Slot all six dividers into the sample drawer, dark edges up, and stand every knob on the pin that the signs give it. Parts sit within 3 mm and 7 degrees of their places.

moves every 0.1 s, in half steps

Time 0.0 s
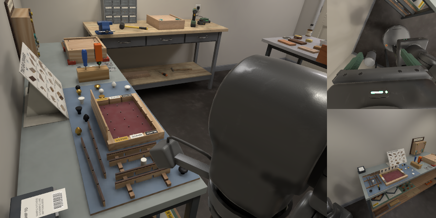C531 R522580286500600500546500589110e601508333

R501500502
B499497502
B498490508
B496480517
B493470526
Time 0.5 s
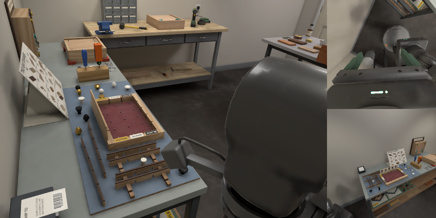C531 R527580288500600500543500590110e604508336

B491461533
B490454539
B489447545
B489442549
B488438552
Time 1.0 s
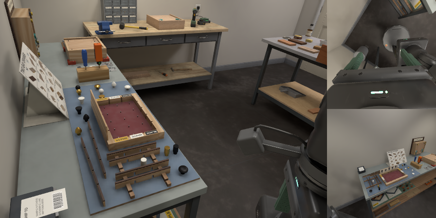C531 R552580298500600500527500596110e618508357

B488436555
B488435556
B488435555
B488438552
B488442549
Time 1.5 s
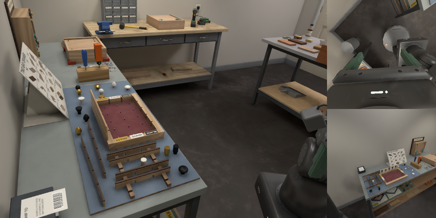C531 R578580317500600500507500600110e630508388

R497500499 B489447545
B490454540
B492462533
B494470525
B496479517
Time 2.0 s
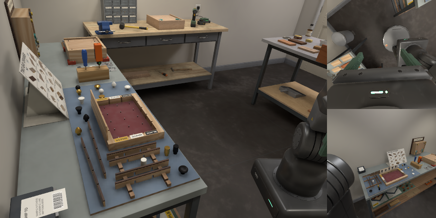C531 R592580331500600500494500600110e635508410

B497489509
B499496504
B501495502
B503487504
B505479508
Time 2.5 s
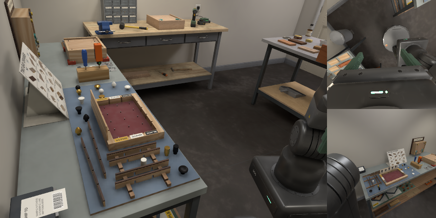C531 R593580334500600500492500600110e635508415

B507472511
B508465512
B509459514
B511455517
B512450519
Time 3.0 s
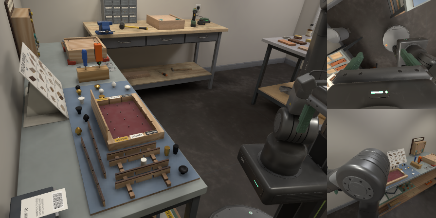C531 R590580353500600500486500599110e628508434

B513445520
B514441522
B515438523
B516435524
B517433525
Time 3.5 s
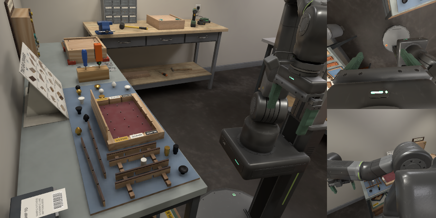C531 R583580381500600500477500597110e615508464

B517432525
B516432525
B516433525
B517433525
B516435524
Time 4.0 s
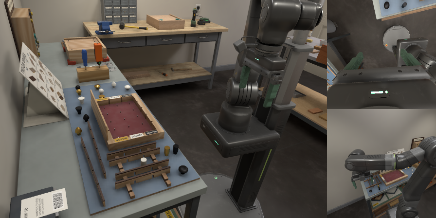C531 R573580412500600500468500595110e596508498

B515437523
B515440522
B514444521
B512449519
B511454517
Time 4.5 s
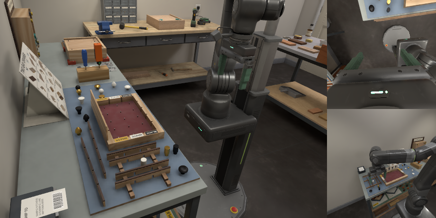C531 R562580437500600500461500592110e578508525

B510459516
B508465514
B506471511
B505478508
B504485505
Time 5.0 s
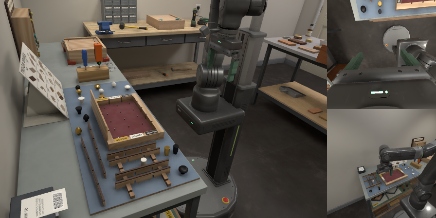C531 R555580449500600500457500590110e566508539

B502492503
hold
hold
hold
hold
hold
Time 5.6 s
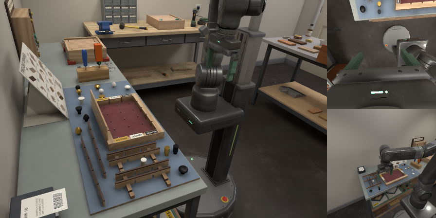C531 R555580450500600500456500590110e565508540

R482502504
R461504507501500497500
R434508510502500495500
R412510514503500492500
R401510514503500492500
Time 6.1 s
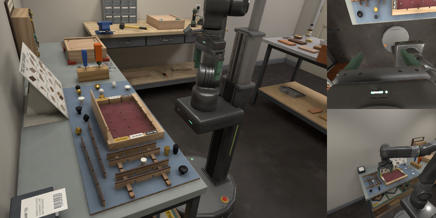C531 R542582452504600501456501590110e566507538

R397512516504500494500
R396512517504502494500
R396512517504502494500
R397512516504500494500
R397512516506500493500
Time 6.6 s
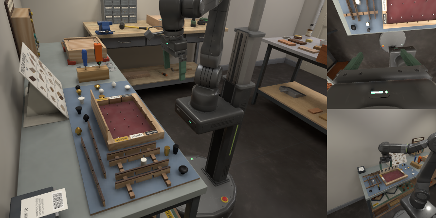C531 R514585455511599504457501590110e562508525

R396512517506500493500
R396512517504500494500
R397512516504500494500
R399512515504500494500
R399512515504500494500
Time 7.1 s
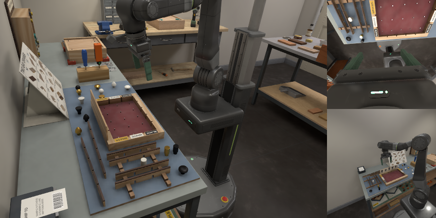C531 R485588459519598508457501590110e546511510

R400510517504500494500
R405510517504500494500
R413510516505500496500
R435508512503500497500
R461504507
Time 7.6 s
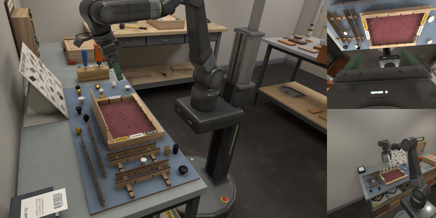C531 R460592463525596511457500590110e526520500

R485500505
hold
R503498501500500500500
hold
R502500499500502500500
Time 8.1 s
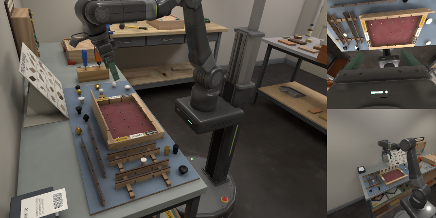C531 R458592463525596512457500590110e524521499

R499504494501506502500
R498512486502510504460
R497522475502520505460
R497530464506528508460
R494536459506530508460
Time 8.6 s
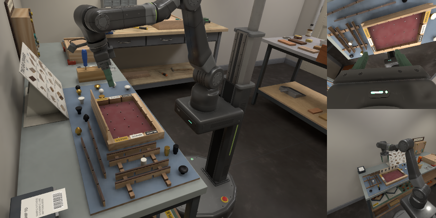C531 R457598456522597511474495596070e523522496

R493538457504532509460
R493538455502534510460
R493538457502534510460
R492538458504534509466
R493538455504534509500
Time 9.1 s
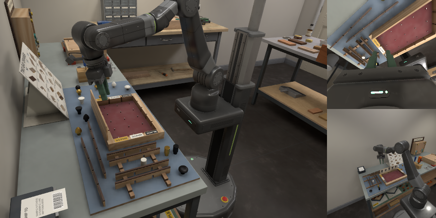C531 R454609444517598508507490599026e520527489

R493538455502534508500
R493536457502534508500
R492536458502534508500
R492538458500534509500
R493538457500534509500
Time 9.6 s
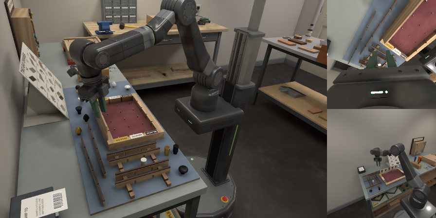C531 R452620431512599505540491591026e517533481

R493536457502534508500
R491538456502534508500
R491538456500534509500
R492536458497534508500
R493536457499534507500
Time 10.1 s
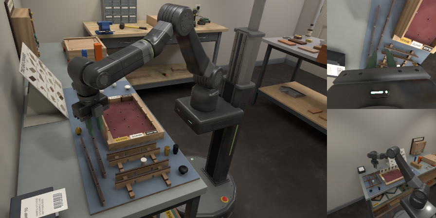C531 R449630418506600503568494573026e514540472

R493536457499534507500
R492538458499532507500
R493534461496532506500
R494530463496528506500
R495520476497520503500
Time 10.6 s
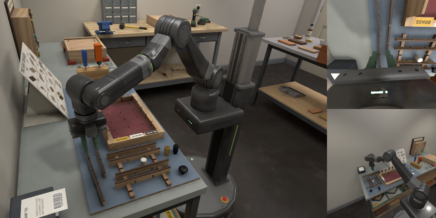C531 R447640406501600501586499550026e513549464

R496512486499512503500
R498504496
hold
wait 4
R502496504
R502494505
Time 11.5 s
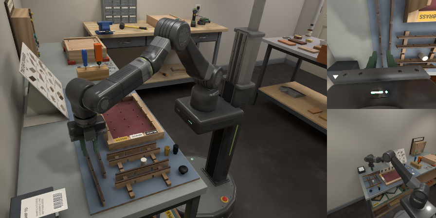C531 R447641405500600500588500547026e512551463

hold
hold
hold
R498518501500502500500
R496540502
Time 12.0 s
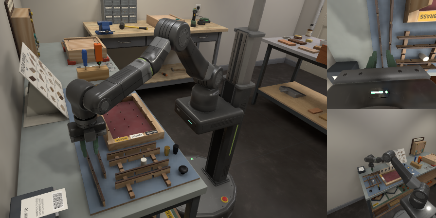C531 R447644405500600500588500547026e512551462

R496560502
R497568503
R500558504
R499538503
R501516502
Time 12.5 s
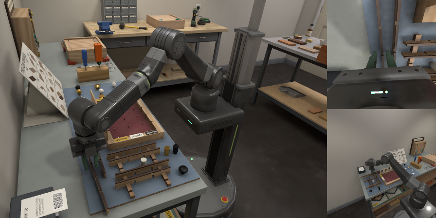C531 R446659405500600501589500547026e509558459

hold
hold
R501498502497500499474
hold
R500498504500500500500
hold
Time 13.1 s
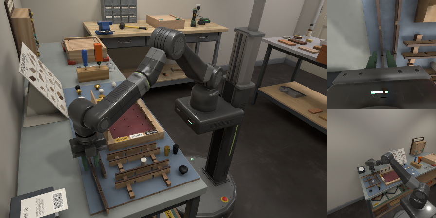C531 R446659405500600500589500546026e509558459

hold
hold
hold
hold
R501484502
R501466502
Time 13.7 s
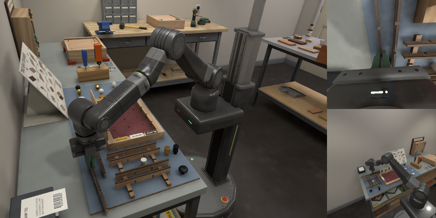C531 R446659405500600500589500547005e509557459

R502442504
R502422510499502503500
R503406521497502503500
R505406535497502503500
R510422559498502505500
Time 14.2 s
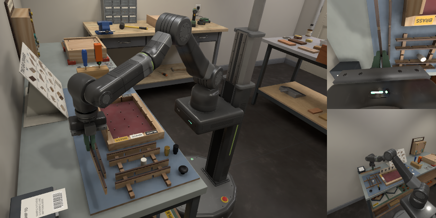C531 R446637409498600498589503545005e514545467

R513444582498502505500
R515470596498502505500
R514490603
R515498605499502503500
R517498604499502503500
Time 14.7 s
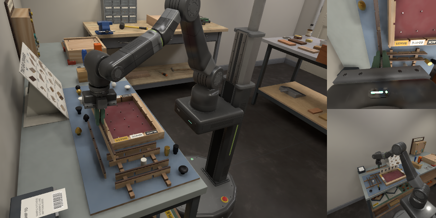C531 R450630435493600496590507544005e521528485

R520498605499500503500
R518498606500500504500
R515498605498502505500
R517500604
R516506603499502503500
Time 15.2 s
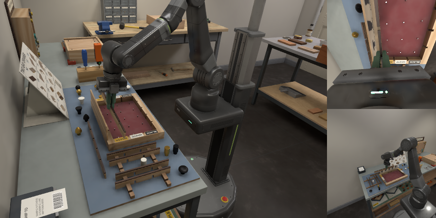C531 R454630464490599495590511543005e528518501

R515514596500502504500
R513528577
R511544552
R506556532500500500500
R504558518
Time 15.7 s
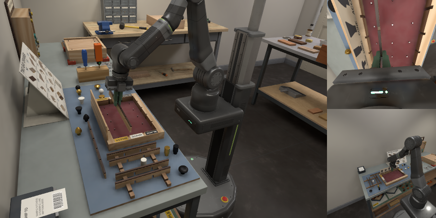C531 R457640483488599494590513542005e527517507

R503546507
R501532502
R503516501
hold
hold
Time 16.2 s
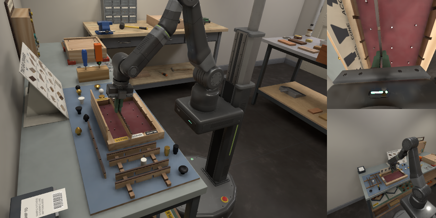C531 R457648483488599494590513542005e523520504

hold
hold
R501498502
R497498508
R491498519
R486500528
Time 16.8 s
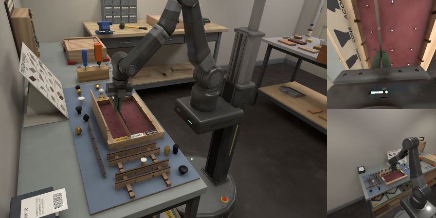C531 R455648486488599494590513542005e522520505

R486500531
R491498524
hold
R501498502501500502500
hold
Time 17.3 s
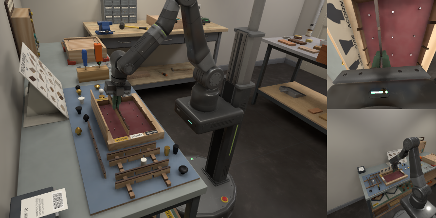C531 R453648490487599494590514542005e521520507

hold
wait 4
R502504499
R502510499
R503510501
hold
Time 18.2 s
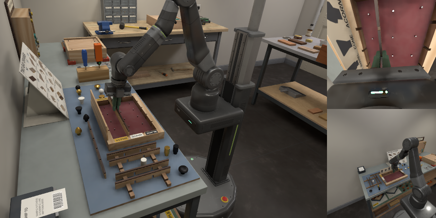C531 R453650490487599494590514542005e520521506

R503500503
R505500502
R505500502
hold
R503502501500500496500
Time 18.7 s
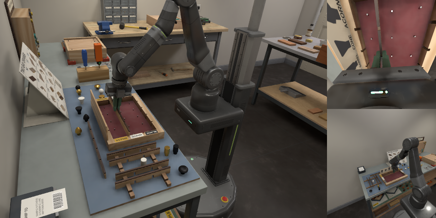C531 R454650490488599495590514542005e520521506

R502504499503500492500
R500506500504500489500
R500508500505500487500
R500512500506500489500
R500514500505500491500
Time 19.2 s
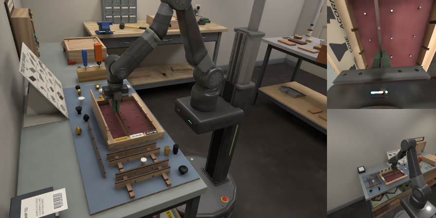C531 R454653490498600499591502542005e515524504

R502516499502500495500
R502516499
R503512501
R503510501
R500506500
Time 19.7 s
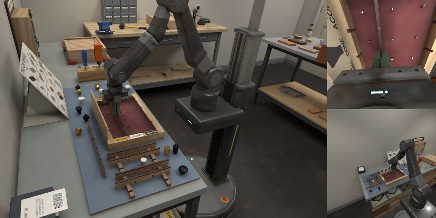C531 R454657490500600500591500542005e512526502

R500504500
hold
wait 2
R503500501500500500511
hold
hold
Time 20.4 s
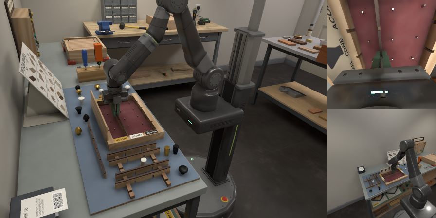C531 R454657490500600500591500542016e511527502

hold
hold
hold
R500488500
R500472500
R502446499501500497500
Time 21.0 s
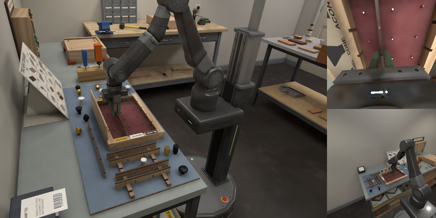C531 R453655490500600500591500542016e513525503

R502422495501500493500
R497408479502500490515
R493410461506500489500
R485430439508502488500
R480458417506502489500
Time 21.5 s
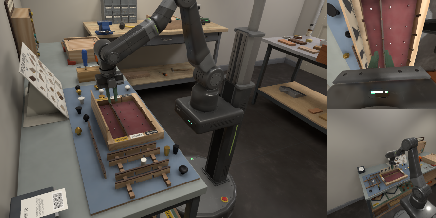C531 R452632481509600504591491541028e519522503

R476482405504500489500
R475494402504500489500
R475500402504502489500
R475500402502502490500
R473502402503500492500
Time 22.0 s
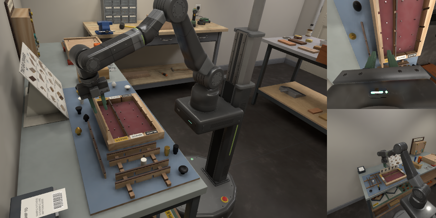C531 R444630454519598508589480540031e509534487

R473506402503500492500
R477522411503500492500
R481544430502500495500
R488552455500500496500
R496542482
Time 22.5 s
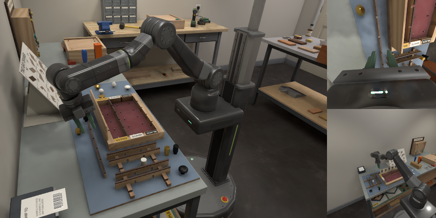C531 R438639432525596511588472539031e499554472

R499524498
R502508504
hold
R501498502
hold
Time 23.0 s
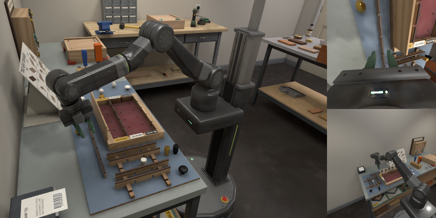C531 R438642431525596511588472539031e499555471

R503508503
R507526506
R510546508500498500500
R516562510
R516562510
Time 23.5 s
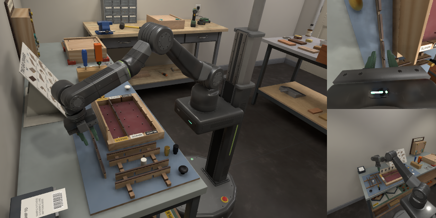C531 R441654433526596511587472540031e498557470

R512546508
R509526505
hold
hold
R501498502501500502469
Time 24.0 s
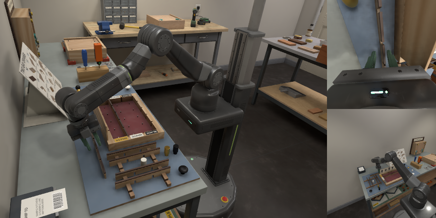C531 R442659434525596511587472540031e498558469

hold
hold
hold
hold
hold
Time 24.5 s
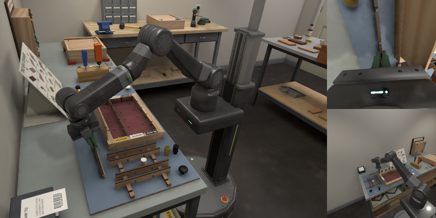C531 R442659433525596512588473540005e498558469

hold
hold
R496484502
R493468499
R488446497497500503500
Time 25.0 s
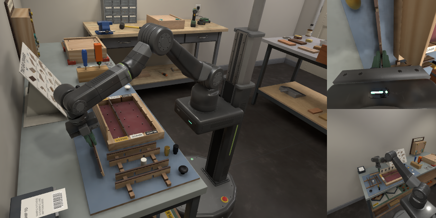C531 R441654433524596511588473540005e498558470

R482426495496500506500
R480408496497500508500
R480398500495500509500
R490400518493500514500
R503412536492500517500
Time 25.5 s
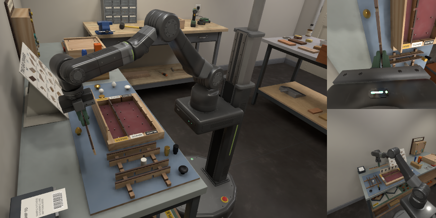C531 R436629434514599506590484541005e503547476

R527452558492500517500
R547496578493500514500
R556518584495500513500
R556524584496500511500
R556526584496500511500
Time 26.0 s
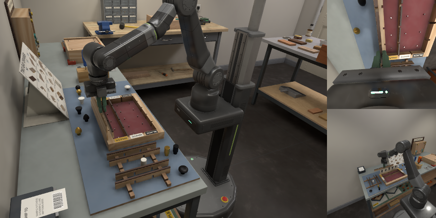C531 R449630456501600500591499542005e518527492

R559526585496500511500
R559526585496500511500
R558526583497500508500
R558526583497500508500
R557528582497500508500
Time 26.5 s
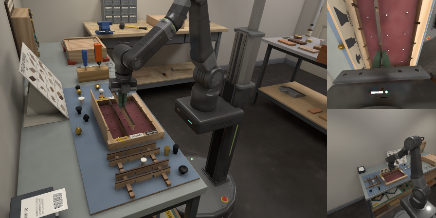C531 R465638479492600496591509542005e531516505

R551536573497500508500
R541542560497500508500
R525540535498500505500
R510530513
R503516503
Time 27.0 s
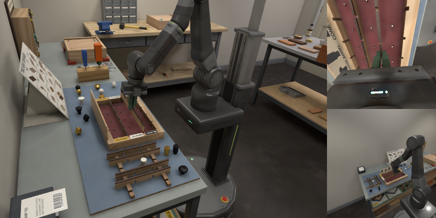C531 R472648490487599494590514541005e532515509

hold
hold
R500502500
R500508500
R502508499
R502506499
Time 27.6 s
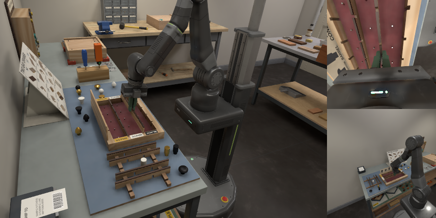C531 R472649490487599494590514541005e531516508

R503502501
R503500503
R503500503
R503500503
R503502501501500497500
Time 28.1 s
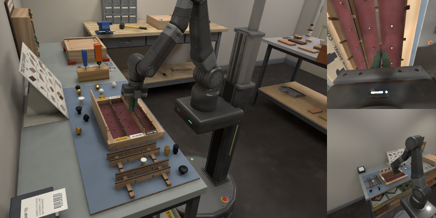C531 R472650490487599494590514542005e531516508

R503504501503500492500
R500508500506500489500
R500510500507500486500
R500512500506502489500
R500516500505502491500
